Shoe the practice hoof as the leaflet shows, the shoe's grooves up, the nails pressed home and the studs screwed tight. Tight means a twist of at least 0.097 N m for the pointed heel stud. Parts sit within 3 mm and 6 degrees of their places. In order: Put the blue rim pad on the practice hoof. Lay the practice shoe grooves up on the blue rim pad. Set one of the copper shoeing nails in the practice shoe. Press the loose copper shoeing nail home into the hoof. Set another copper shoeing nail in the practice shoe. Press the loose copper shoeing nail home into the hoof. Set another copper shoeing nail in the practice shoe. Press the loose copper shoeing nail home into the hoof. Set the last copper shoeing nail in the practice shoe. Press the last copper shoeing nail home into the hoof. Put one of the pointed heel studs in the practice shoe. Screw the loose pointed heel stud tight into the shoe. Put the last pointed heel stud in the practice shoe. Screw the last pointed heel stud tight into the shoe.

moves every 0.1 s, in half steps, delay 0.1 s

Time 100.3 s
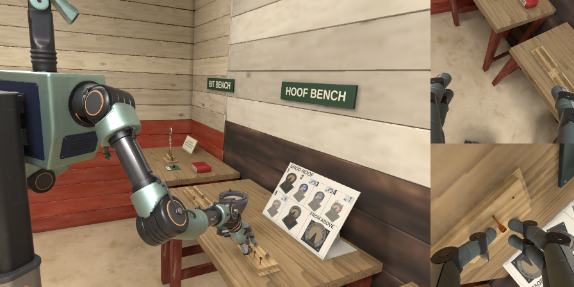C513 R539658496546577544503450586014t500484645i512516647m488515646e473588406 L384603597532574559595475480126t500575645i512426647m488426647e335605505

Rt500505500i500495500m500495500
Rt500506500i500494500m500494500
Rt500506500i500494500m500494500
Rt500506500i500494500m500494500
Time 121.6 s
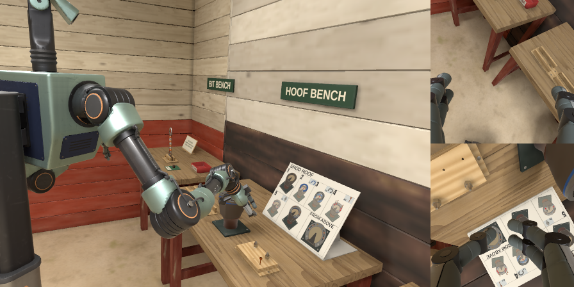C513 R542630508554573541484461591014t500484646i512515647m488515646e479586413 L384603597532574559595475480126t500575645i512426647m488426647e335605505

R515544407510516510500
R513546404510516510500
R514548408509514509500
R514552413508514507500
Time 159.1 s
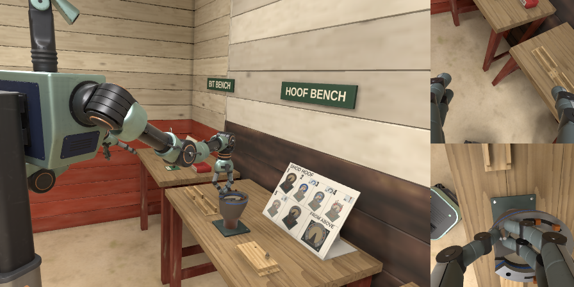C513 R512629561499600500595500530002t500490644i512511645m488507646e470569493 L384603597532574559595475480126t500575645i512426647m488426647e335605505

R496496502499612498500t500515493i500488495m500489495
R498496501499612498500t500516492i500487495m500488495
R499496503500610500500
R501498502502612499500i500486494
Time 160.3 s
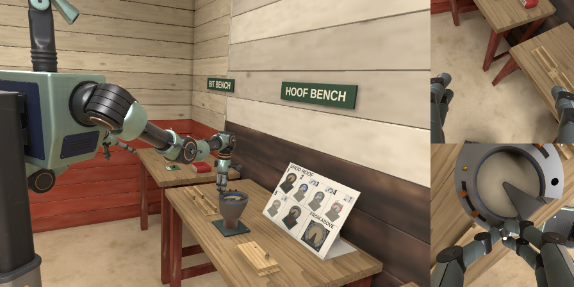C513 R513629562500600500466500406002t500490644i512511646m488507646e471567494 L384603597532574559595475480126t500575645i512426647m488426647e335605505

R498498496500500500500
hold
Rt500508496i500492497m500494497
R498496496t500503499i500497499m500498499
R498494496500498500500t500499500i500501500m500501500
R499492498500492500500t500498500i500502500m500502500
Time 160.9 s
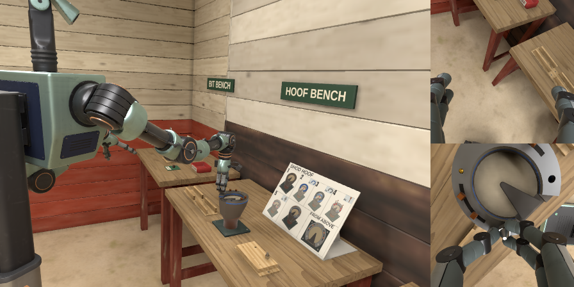C513 R513629562500600500464500407004t500488645i512511646m488508646e471567494 L384603597532574559595475480126t500575645i512426647m488426647e335605505

R499492498500482500500t500497500i500503500m500503500
R498492496502448499500t500496500i500504500m500504500
R495494496502410499500i500505500m500508500
R495498496500390500500t500497500i500503500m500509500
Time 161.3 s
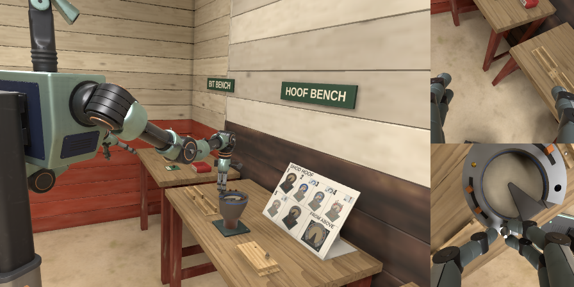C513 R513628562500600500489500401011t500485645i512515646m488511647e471567494 L384603597532574559595475480126t500575645i512426647m488426647e335605505

R496498497500388500500i500501500
R496498497500388500500m500502500
R495498496500388500500m500499500
R494498494500388500500
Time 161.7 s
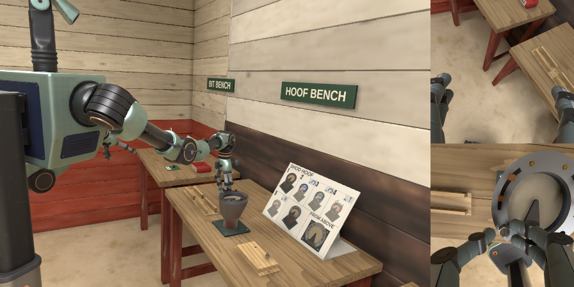C513 R513628562500600500564500423018t500483645i512517646m488519647e471567494 L384603597532574559595475480126t500575645i512426647m488426647e335605505

R496498493500388500500
R499498494500388500500
R499498494500386500500
R499498494500388500500
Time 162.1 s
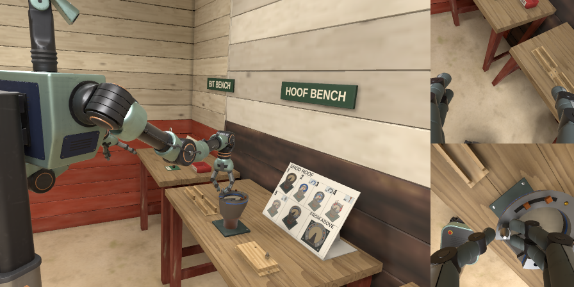C513 R512628561500600500600500491018t500482645i512517646m488517647e470568494 L384603597532574559595475480126t500575645i512426647m488426647e335605505

R499498494500386500500
R500496496501386502500
R500496496501388502500
R503496496500386500500
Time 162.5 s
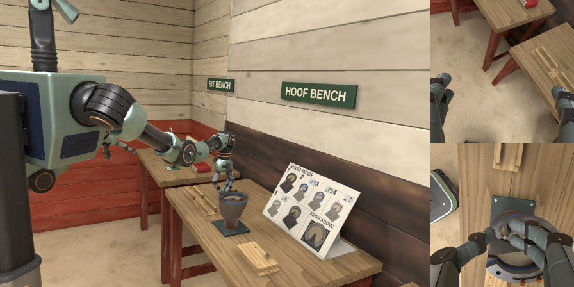C513 R513628561500600500569501572018t500482645i512517646m488517647e471569493 L384603597532574559595475480126t500575645i512426647m488426647e335605505

R500498496502386499500
R501498497502386499500
R501498497500388500500
R502496499500384500500
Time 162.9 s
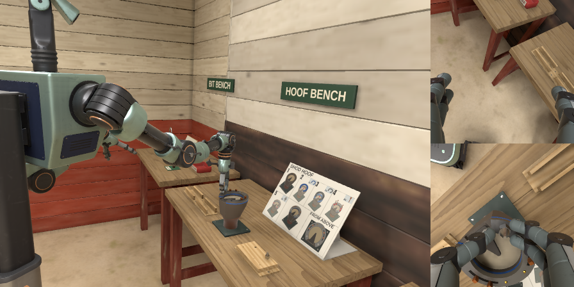C513 R513628560500600500507500600018t500482645i512517646m488517647e470569492 L384603597532574559595475480126t500575645i512426647m488426647e335605505

R502498499500384500500
R499500498500388500500
R500500500500386500500
R498498501500388500500
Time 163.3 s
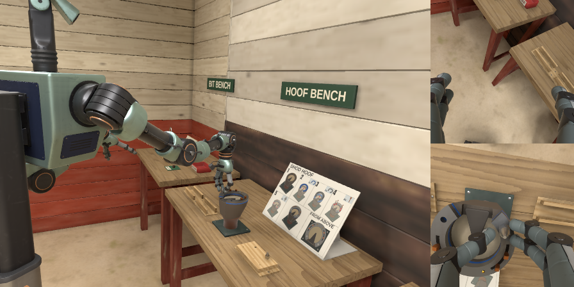C513 R514628561500600500425500567018t500482645i512517646m488517647e471568493 L384603597532574559595475480126t500575645i512426647m488426647e335605505

R498498501500388500500
R498500501500386500500
R498500501500394500500
R497498499502430499500
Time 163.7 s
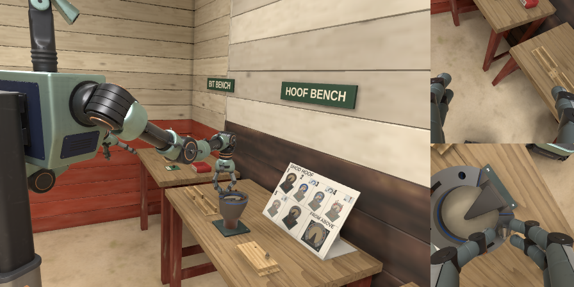C513 R514629562500600500400500504018t500482645i512517646m488517647e471567494 L384603597532574559595475480126t500575645i512426647m488426647e335605505

R498498496500470500500
hold
hold
Rt500503500i500496500m500496500
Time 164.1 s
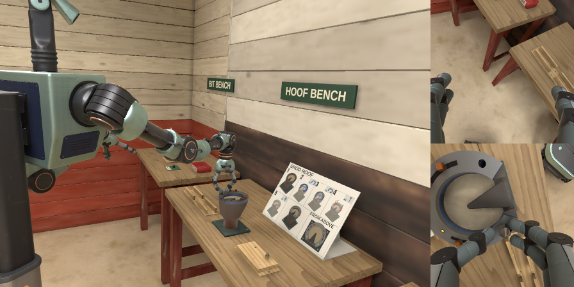C513 R514629562500600500402500482018t500482645i512517646m488517647e471566494 L384603597532574559595475480126t500575645i512426647m488426647e335605505

Rt500504500m500495500
Ri500496500m500495500
Rt500504500i500496500m500495500
Rt500504500i500495500m500495500
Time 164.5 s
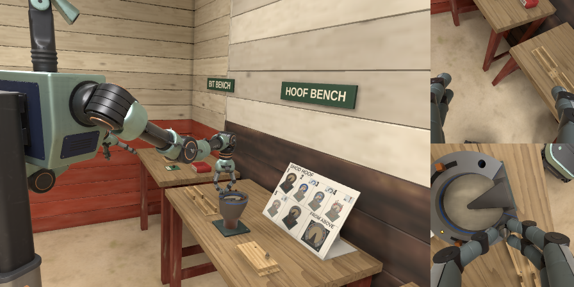C513 R514629562500600500402500482009t500487645i512514647m488512647e471566494 L384603597532574559595475480126t500575645i512426647m488426647e335605505

Rt500504500i500501500m500495500
Rt500499501i500501500m500494500
Rt500501500i500499500m500496500
Rt500507497i500492498m500494497
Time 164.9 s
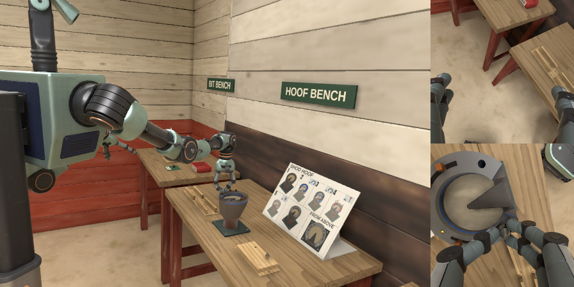C513 R514629562500600500402500482006t500488646i512513647m488509648e471566494 L384603597532574559595475480126t500575645i512426647m488426647e335605505

Rt500514494i500488496m500491495
R498498496502504499500t500514493i500488495m500490494
R498496496502522499500t500514494
R498496496500546500500m500490496
R497496495500574500500
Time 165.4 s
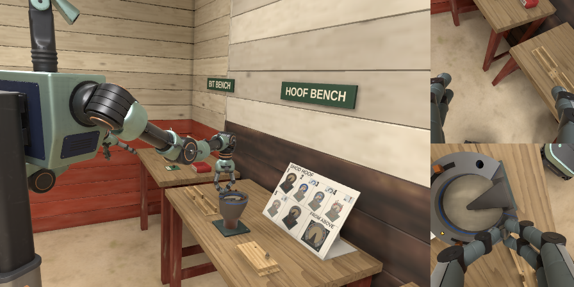C513 R514629562500600500401500488002t500490645i512511646m488508646e471567494 L384603597532574559595475480126t500575645i512426647m488426647e335605505

R497496495500596500500
R497496495500608500500
R497496495500610500500t500514493i500489495
R495496496500612500500t500513494i500489496
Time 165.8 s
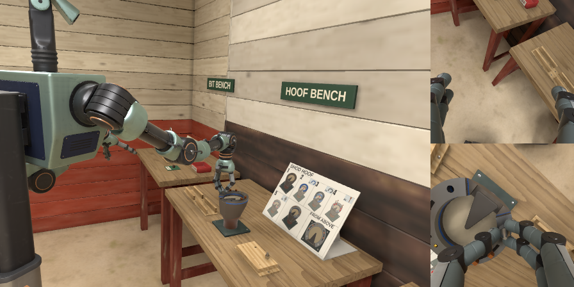C513 R514629561500600500412500548002t500490645i512511646m488508647e471567494 L384603597532574559595475480126t500575645i512426647m488426647e335605505

R495496496500610500500
R495496496500608500500
R494496497500610500500m500491496
R495496498500612500500
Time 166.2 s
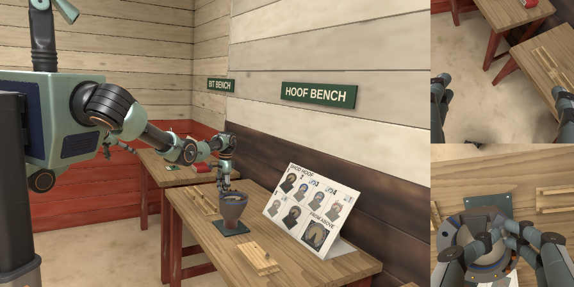C513 R514629560500600500471500596002t500490645i512511647m488508647e471568493 L384603597532574559595475480126t500575645i512426647m488426647e335605505

R495496498500610500500
R495496498500610500500
R496498500499610498500t500515492i500488495m500489495
R496496500499612498500t500513494i500490496m500491496
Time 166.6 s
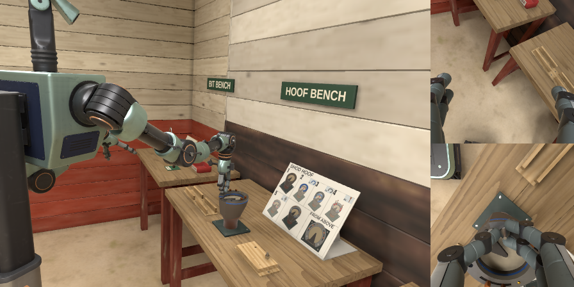C513 R513629560499600500546500589002t500490645i512511647m488508647e471569493 L384603597532574559595475480126t500575645i512426647m488426647e335605505

R496496500500612500500t500514493i500489496m500490496
R496498502502612499500t500516492i500488495m500489495
R496496502500612500500t500518491i500486494m500487494
R498496501500610500500t500519490
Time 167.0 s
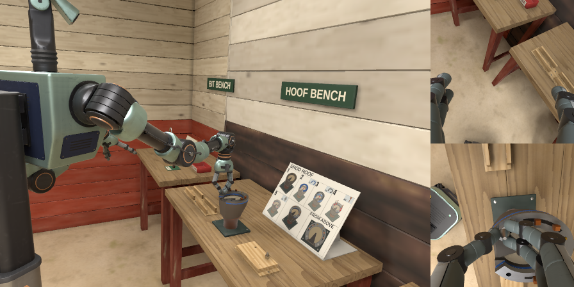C513 R512629561500600500595500530002t500490645i512511647m488507647e470569493 L384603597532574559595475480126t500575645i512426647m488426647e335605505

R498496501500608500500
R500496500499610498500i500485494
R501496502499612498500
R501496502500612500500
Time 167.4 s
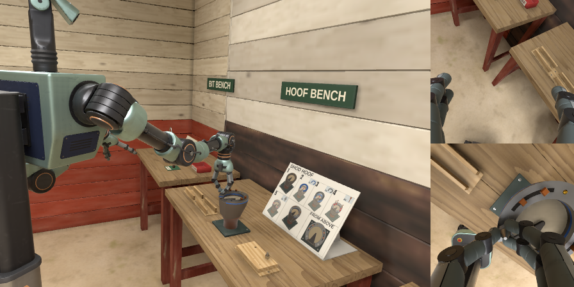C513 R512629561500600500590500456002t500490645i512511647m488508647e470568494 L384603597532574559595475480126t500575645i512426647m488426647e335605505

R502496499502608499500
R502496499502610499500
R502498499500612500500
R504498498500610500500
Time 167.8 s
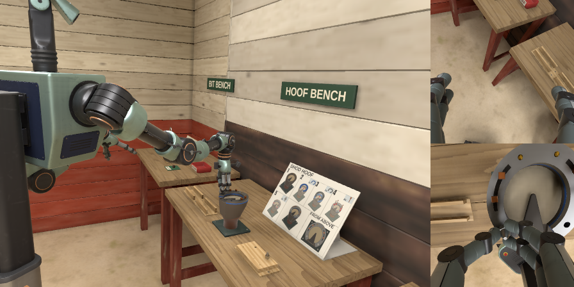C513 R513629562500600500531500405002t500490645i512511647m488508647e470567494 L384603597532574559595475480126t500575645i512426647m488426647e335605505

R503496496500602500500
R501496497500566500500
R500498496500526500500
R498496496500506500500t500515492i500487494m500488495
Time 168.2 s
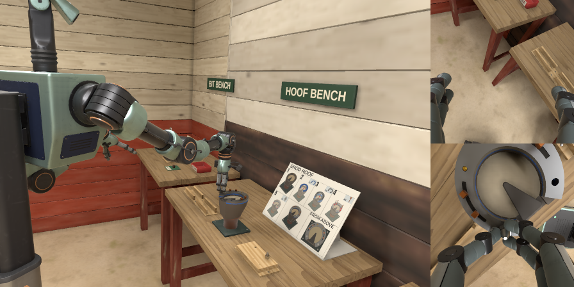C513 R513629562500600500465500406001t500490645i512511647m488508647e471567494 L384603597532574559595475480126t500575645i512426647m488426647e335605505

Rt500517491i500486493m500487494
hold
Rt500513494i500489495m500491496
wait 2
R497496495
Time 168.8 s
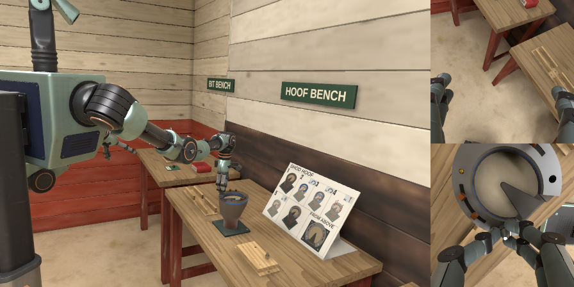C513 R513629562500600500464500407002t500490645i512511646m488508647e471567494 L384603597532574559595475480126t500575645i512426647m488426647e335605505

hold
hold
R497494495500498500500t500511495i500491497m500493497
R497492495t500504499i500497499m500497499
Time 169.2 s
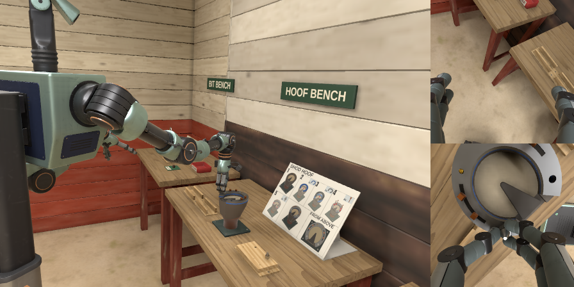C513 R513629562500600500464500407002t500490645i512511646m488508647e471567494 L384603597532574559595475480126t500575645i512426647m488426647e335605505

R498490496500492500500t500499500i500501500m500501500
R498488496500482500500t500498500i500502500m500502500
R497488495500448500500t500497499i500503499m500504499
R495494496502412499500t500496499i500504499m500504499
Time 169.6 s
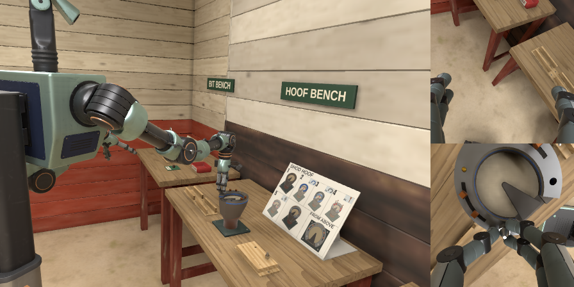C513 R513628562500600500474500404006t500487646i512513647m488510647e471567494 L384603597532574559595475480126t500575645i512426647m488426647e335605505

R495500496500392500500t500495500i500504500m500508500
R496500497500386500500m500506500
R496498497500388500500
R494498494500388500500m500501500
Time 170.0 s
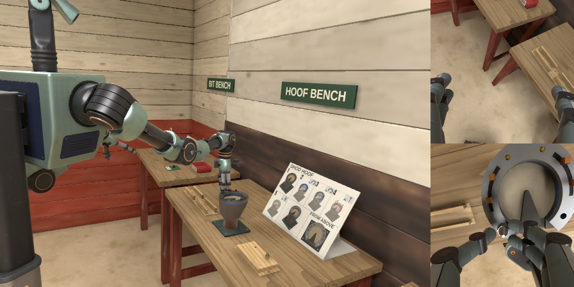C513 R513628562500600500538500408016t500483645i512516646m488516646e471567494 L384603597532574559595475480126t500575645i512426647m488426647e335605505

R496496493500386500500
R496498493500386500500
R499498494500388500500
R499498494500386500500
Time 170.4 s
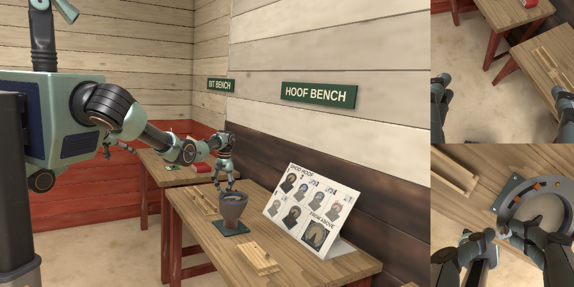C513 R512628561500600500596500472017t500482645i512517646m488517646e470569493 L384603597532574559595475480126t500575645i512426647m488426647e335605505

R500496496500388500500
R500498496501388502500
R500498496501388502500
R502496495502386499500
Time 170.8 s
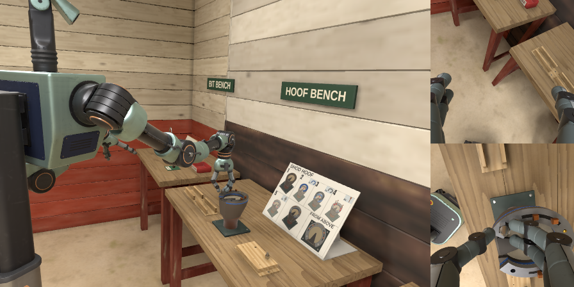C513 R512628560500600500592500540017t500482645i512517646m488517646e470569493 L384603597532574559595475480126t500575645i512426647m488426647e335605505

R501496497502388499500
R501498497500388500500
R501498497500388500500
R501498497500384500500
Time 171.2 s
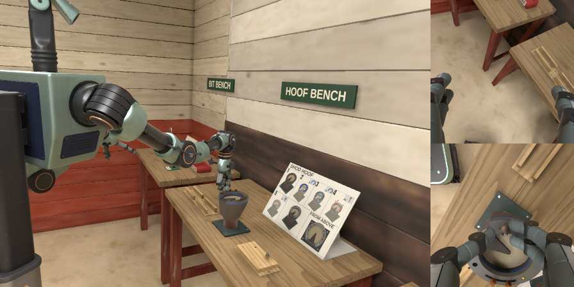C513 R513628560500600500536500593017t500482645i512517646m488517646e471569492 L384603597532574559595475480126t500575645i512426647m488426647e335605505

R500498500500386500500
R500498500500386500500
R500500500500388500500
R499500498500388500500
